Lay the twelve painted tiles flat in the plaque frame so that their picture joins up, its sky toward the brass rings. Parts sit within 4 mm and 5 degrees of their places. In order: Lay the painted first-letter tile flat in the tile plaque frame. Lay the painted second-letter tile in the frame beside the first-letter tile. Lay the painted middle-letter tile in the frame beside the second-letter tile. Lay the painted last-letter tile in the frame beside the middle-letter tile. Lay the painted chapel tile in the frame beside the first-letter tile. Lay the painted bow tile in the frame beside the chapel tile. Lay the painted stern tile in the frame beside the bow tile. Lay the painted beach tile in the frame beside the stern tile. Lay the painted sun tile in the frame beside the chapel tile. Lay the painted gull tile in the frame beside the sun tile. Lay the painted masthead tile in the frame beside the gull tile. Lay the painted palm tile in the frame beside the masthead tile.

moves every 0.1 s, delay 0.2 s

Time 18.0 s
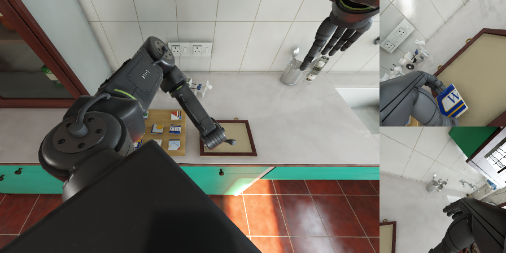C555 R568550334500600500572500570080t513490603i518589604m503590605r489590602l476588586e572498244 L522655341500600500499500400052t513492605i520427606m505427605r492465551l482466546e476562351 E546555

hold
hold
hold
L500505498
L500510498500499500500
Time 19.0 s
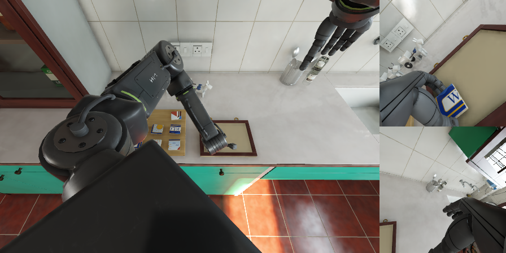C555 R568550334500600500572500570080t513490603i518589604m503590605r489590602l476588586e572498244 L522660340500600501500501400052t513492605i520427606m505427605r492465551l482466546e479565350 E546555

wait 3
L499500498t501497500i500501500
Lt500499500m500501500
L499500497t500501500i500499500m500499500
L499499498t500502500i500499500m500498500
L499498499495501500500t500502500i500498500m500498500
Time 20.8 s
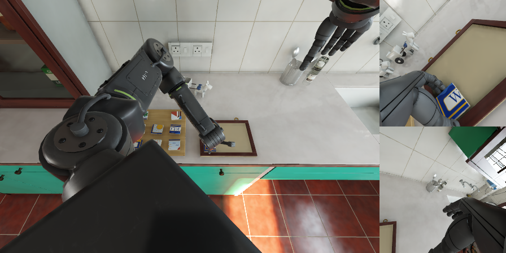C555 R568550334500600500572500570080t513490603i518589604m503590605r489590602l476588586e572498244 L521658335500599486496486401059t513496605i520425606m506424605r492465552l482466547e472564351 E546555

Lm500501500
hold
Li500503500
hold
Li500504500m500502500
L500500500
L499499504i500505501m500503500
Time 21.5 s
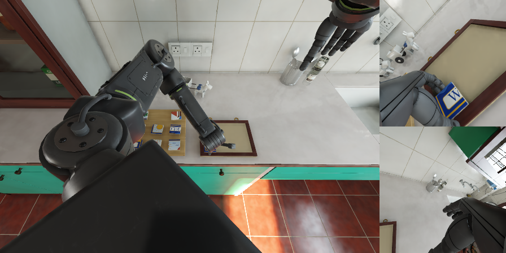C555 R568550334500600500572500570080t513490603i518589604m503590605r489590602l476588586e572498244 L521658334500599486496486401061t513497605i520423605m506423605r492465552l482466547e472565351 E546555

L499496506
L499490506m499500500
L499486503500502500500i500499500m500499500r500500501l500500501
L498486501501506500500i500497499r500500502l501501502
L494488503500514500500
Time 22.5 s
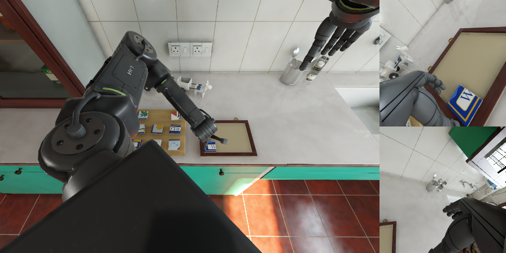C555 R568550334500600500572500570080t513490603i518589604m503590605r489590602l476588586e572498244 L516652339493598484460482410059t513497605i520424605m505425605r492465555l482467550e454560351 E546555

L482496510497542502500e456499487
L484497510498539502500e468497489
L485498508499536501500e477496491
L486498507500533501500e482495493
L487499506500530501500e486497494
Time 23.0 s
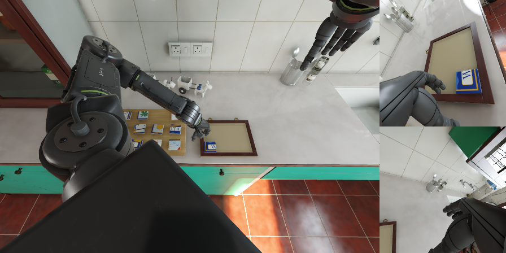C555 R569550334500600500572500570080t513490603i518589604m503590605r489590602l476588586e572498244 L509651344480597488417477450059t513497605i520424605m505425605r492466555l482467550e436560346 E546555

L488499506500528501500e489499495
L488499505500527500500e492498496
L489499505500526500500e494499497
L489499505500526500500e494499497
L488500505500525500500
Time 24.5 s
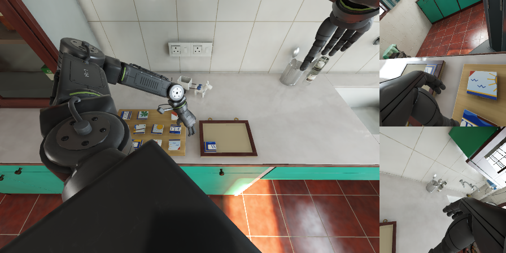C555 R569550334500600500572500570080t513490603i518589604m503590605r489590602l476588586e573498244 L491652354488599512431483571059t513497605i520424605m505425605r492466555l482467550e429559342 E546555

L477506513490551496500e529508512
L479507512490547497500e532508512
L483508509492538499500e531509511
L489509506494526500500
L493508503497515501500
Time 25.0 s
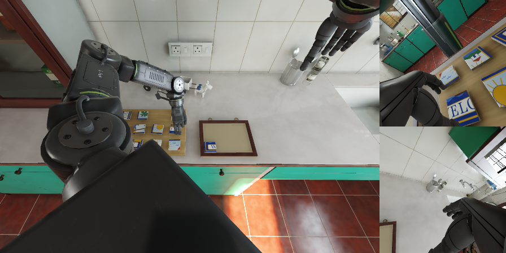C555 R569550334500600500572500570080t513490603i518589604m503590605r489590602l476588586e572498244 L482655359501600502493498600059t513497605i520424605m505425605r492466555l482467550e439563347 E546555

hold
L498501499500503500500
hold
L500499499
hold
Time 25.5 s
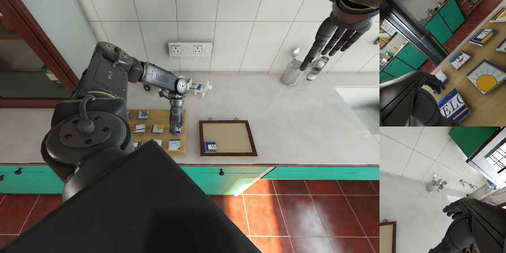C555 R569550334500600500572500570080t513490603i518589604m503590605r489590602l476588586e572498244 L480657360500600499506501600059t513497605i520424605m505425605r492466555l482467550e443564348 E546555

hold
L501500498
L502501498501500501500
L503505498
L503508498501501501500
L501510498
L501509498
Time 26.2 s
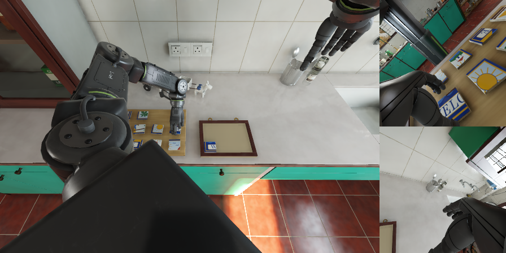C555 R569550334500600500572500570080t513490603i518589604m503590605r489590602l476588586e572498244 L481658360500600499506501600059t513497605i520424605m505425605r492466555l482467550e445565348 E546555

L500506499
hold
hold
hold
hold
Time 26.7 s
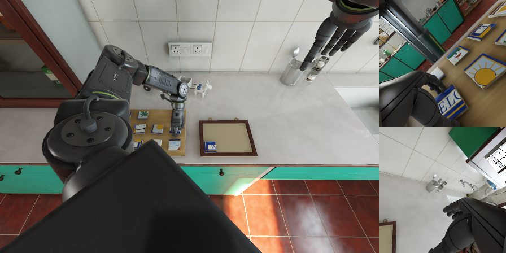C555 R569550334500600500572500570080t513490603i518589604m503590605r489590602l476588586e572498244 L481661360499600499507501600060t513497605i520424605m506424605r492466555l482467550e446567348 E546555

Lt500496500i500505500m500505500
hold
L500499498t500496500i500505500m500505500
Lt500496500i500504500m500504500
Li500502500m500501500
L500499499t500496500m500501500r500500498l500500498
L500497499t500495500i500502500m500502500
L500493499r500500497
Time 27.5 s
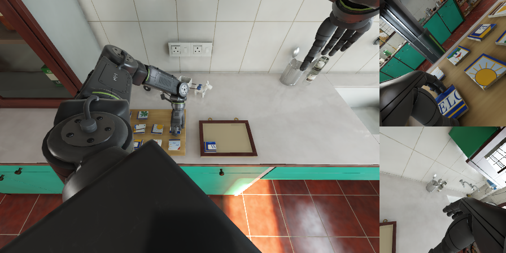C555 R569550334500600500572500570080t513490603i518589604m503590605r489590602l476588586e572498244 L481661360499600499507501600052t513494605i520429605m506428605r492466555l482467549e446567348 E546555

L501490498501498500500l500499498
L503488497501494500500
L508488495503486500500
L515488493505475500500i499503500r500499499
L522488490508464501500e482489496
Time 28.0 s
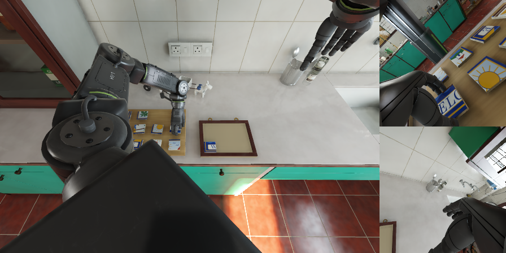C555 R569550334500600500572500570080t513490603i518589604m503590605r489590602l476588586e572498244 L482658360499600501501499600052t513494605i520429605m506429605r492466552l482466547e443565348 E546555

L528489488509454502500e481488495
L531490486508450503500
L532492486507448504500
L531493488505451504500
L529494489504454503500
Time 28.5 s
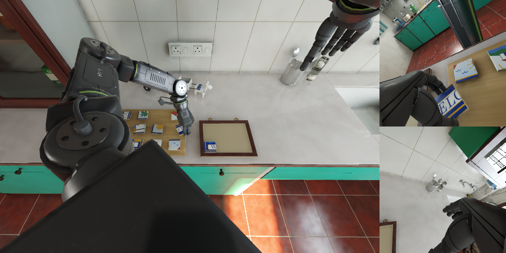C555 R569550334500600500572500570080t513490603i518589604m503590605r489590602l476588586e573498244 L494654356489599511436485576052t513494605i520429605m506429605r492466551l482466546e436560345 E546555

L527495490503459502500
L524496490502462502500
L522497491501465501500
L520497492500468500500
L519497493500470500500e503504501
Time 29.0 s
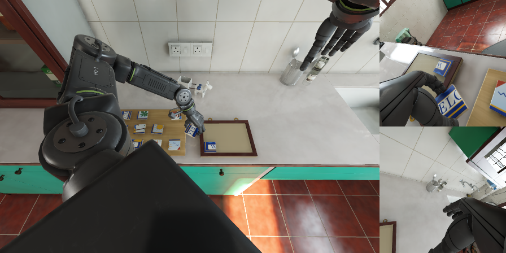C555 R569550334500600500572500570080t513490603i518589604m503590605r489590602l476588586e572498244 L505652352480598505406480527052t513494605i520429605m506429605r492466551l482466546e435559346 E546555

L518497493500470500500e504507501
L517498493500470500500
L518498493501470499500
L518499492501469498500
L520499492501466498500
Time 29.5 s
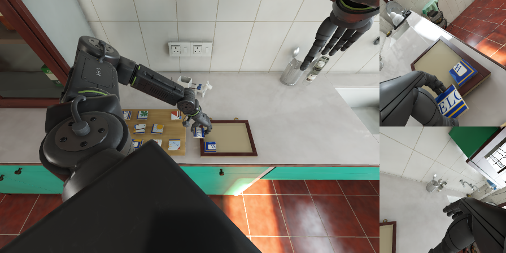C555 R569549334500600500572500570080t513490603i518589604m503590605r489590602l476588586e572498244 L512651350480598497403479489052t513494605i520429605m506429605r492465551l482466546e437561346 E546555

L522499491501462497500
L524499491502458496500
L526499490504454495500
L529500488505450494500e537525504
L530501487507449494500e548526504
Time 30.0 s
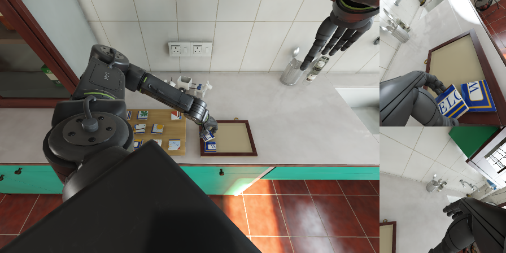C555 R569549334500600500572500570080t513490603i518589604m503590605r489590602l476588586e572498244 L521652346487599490423483438052t513494605i520429605m506429605r492465551l482466546e443567347 E546555

L530502487508450495500e557526502
L528504486508454496500e573506504
L523505487507462498500e585480505
L517505492507471499500e584466502
L510505498506480501500e564470498
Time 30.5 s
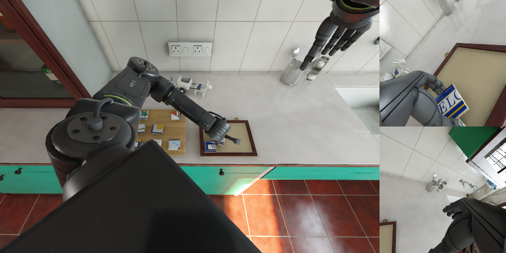C555 R568550334500600500572500570080t513490603i518589604m503590605r489590602l476588586e572498244 L534654341500600494480495402052t513494605i520429605m506429605r492465551l482466546e468573349 E546555

L505505500504487501500e542482495
L501503500502493501500
hold
hold
hold
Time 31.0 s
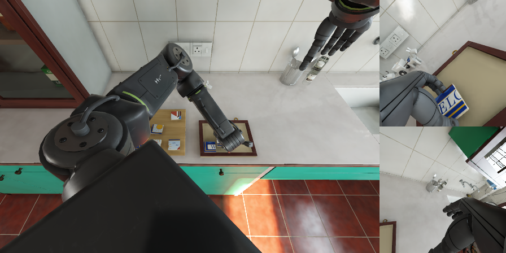C555 R568550334500600500572500570080t513490603i518589604m503590605r489590602l476588586e572498244 L536656341501600500500500400052t513494605i520429605m506429605r492465551l482466546e486566348 E546555

hold
L500504498
L499508497501499501500
L498510497
L498508497
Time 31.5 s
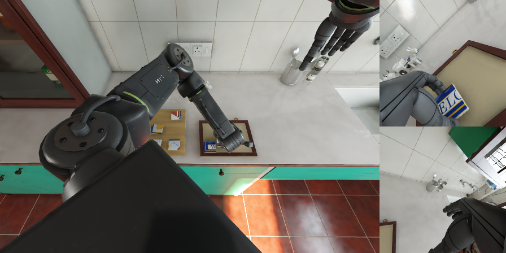C555 R568550334500600500572500570080t513490603i518589604m503590605r489590602l476588586e572498244 L536658340500600501500501400052t513494605i520429605m506429605r492465551l482466546e486567348 E546555

L498505498
L498503499
hold
L499500499
hold
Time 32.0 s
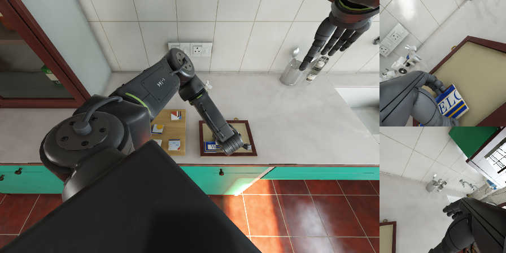C555 R568550334500600500572500570080t513490603i518589604m503590605r489590602l476588586e572498244 L535660340500600501501501400052t513494605i520429605m506429605r492465551l482466546e487568347 E546555

hold
L499499498t500498500i500501500m500501500
L499499497t500499500i500501500m500501500
Lt500501500i500499500m500499500
Lt500502500i500498500m500498500
L500498499495501500500t500502500i500497500m500497500
L499496500490502500500t500502500m500497500
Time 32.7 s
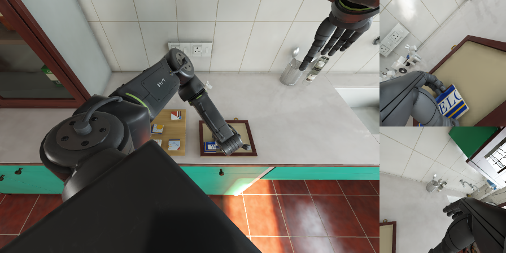C555 R568550334500600500572500570080t513490603i518589604m503590605r489590602l476588586e572498244 L535660340500600501500501400055t513495605i520428605m506427605r492465551l482466546e487569347 E546555

L499495500488503500500i500497500m500497500r500500502l500500501
L498495498489504500500l500501502e489489505
L499496494492503500500i500499500
L499498489r500500502l500500501
L499499486l500500501
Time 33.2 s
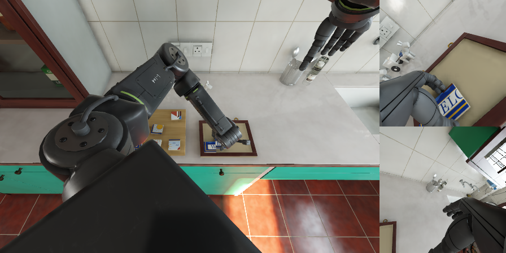C555 R568550334500600500572500570080t513490603i518589604m503590605r489590602l476588586e572498244 L535658339499599487496487401060t513497605i520424605m506424605r492466553l482467548e482565349 E546555

L500499486
L500499488r500501501l501501501
L499499490
hold
hold
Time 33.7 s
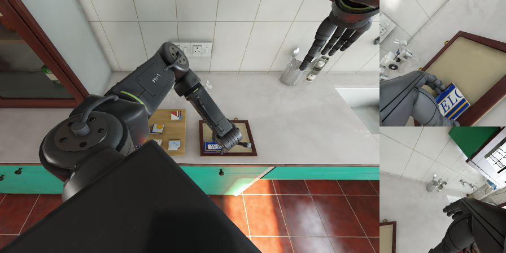C555 R568550334500600500572500570080t513490603i518589604m503590605r489590602l476588586e572498244 L535658334499599485496485401060t513497605i520424605m506424605r492466555l482467549e483566349 E546555

Lm500501500
hold
Li500502500m499502500
Li500503500
L500499500
L500499504m500503500
L500496506i500504501
L500490505
